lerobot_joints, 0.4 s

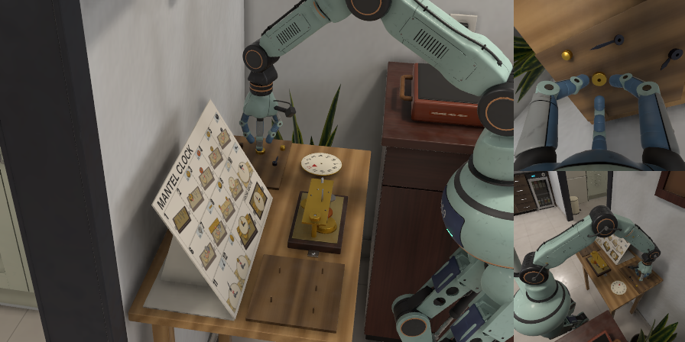R joints 31 46 80 6 46 -60, 491 -307 848, 1 0 -100, 91 42 1, 35, tips 0 -26 147, 22 13 147, -22 13 147. Torso joints 270. Base. Camera 597 1303 1816, -5 -83 -55, -100 6 0
{"j1.pos": 30.9, "j2.pos": 46.2, "j3.pos": 80.2, "j4.pos": 6.3, "j5.pos": 46.1, "j6.pos": -59.5, "grip.pos": 25, "thumb_x.pos": 0.0, "thumb_y.pos": -25.9, "thumb_z.pos": 146.6, "index_x.pos": 21.9, "index_y.pos": 13.1, "index_z.pos": 146.7, "middle_x.pos": -22.1, "middle_y.pos": 13.1, "middle_z.pos": 147.0, "t1.pos": 270.5, "forward.pos": 0.0, "left.pos": 0.0, "turn_left.pos": 0.0}

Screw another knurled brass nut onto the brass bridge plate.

{"j1.pos": 30.8, "j2.pos": 48.5, "j3.pos": 80.1, "j4.pos": 6.5, "j5.pos": 43.9, "j6.pos": -59.7, "grip.pos": 17, "thumb_x.pos": 0.0, "thumb_y.pos": -19.9, "thumb_z.pos": 146.6, "index_x.pos": 16.4, "index_y.pos": 9.7, "index_z.pos": 146.8, "middle_x.pos": -17.1, "middle_y.pos": 10.1, "middle_z.pos": 147.0, "t1.pos": 270.5, "forward.pos": 0.0, "left.pos": 0.0, "turn_left.pos": 0.0}
